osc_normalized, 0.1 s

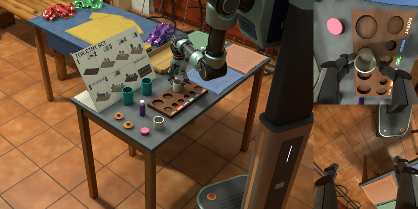R 294 -399 204, 0 0 -100, 0 100 0, 126, tips 0 -75 146, 12 74 147, -12 74 147. L 450 205 66, 0 0 -100, -90 -43 0, 40, tips 0 29 145, 12 -28 147, -12 -28 146. Base. Camera -974 910 1117, 74 -31 -60, -38 -93 1

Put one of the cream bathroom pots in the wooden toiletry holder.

[0.000, 0.000, 0.000, 0.000, 0.000, 0.000, -1.00, 0.000, 0.000, 0.000, 0.000, 0.000, 0.000, 0.000, 0.000, 0.000, -0.001, -0.004, -0.011, 0.000, 0.000, 0.000, 0.61, 0.000, 0.000, 0.000, 0.000, 0.000, 0.000, 0.000, 0.000, 0.000, 0.000, 0.000, 0.000]
